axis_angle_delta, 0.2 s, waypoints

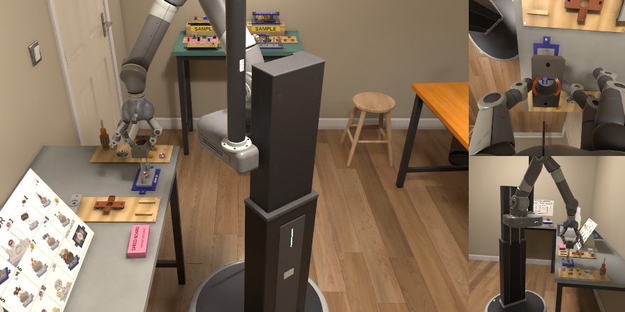R 383 273 995, 1 3 -100, 59 81 3, 49, tips 0 -38 176, 30 95 176, 0 35 178, -30 95 176. Base. Camera -1010 834 1863, 69 -49 -54, -58 -82 -1

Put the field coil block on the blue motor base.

position: -0.1 0.0 0.3; rotation: 0.51 -0.86 -0.06 0.1; gripper: 3.4; thumb: 0.0 2.5 -0.7; index: 0.0 0.0 0.0; middle: 0.0 -3.7 -1.3; ring: 0.0 0.0 0.0
base: 0.0 0.0 0.0
